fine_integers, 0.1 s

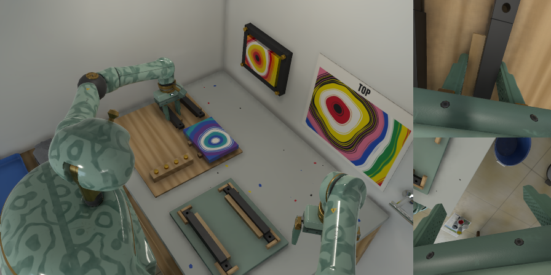R 524 -236 252, -1 0 -100, 78 -62 -1, 110. L 475 554 27, 2 -19 -98, -99 -10 0, 39. Base. Camera 75 -510 1118, 31 60 -74, 89 -46 0
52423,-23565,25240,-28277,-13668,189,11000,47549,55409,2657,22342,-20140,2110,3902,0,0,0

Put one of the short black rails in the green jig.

52419,-23567,25241,-28260,-13688,207,11000,47549,55333,3198,22347,-20154,2128,2903,1,0,0
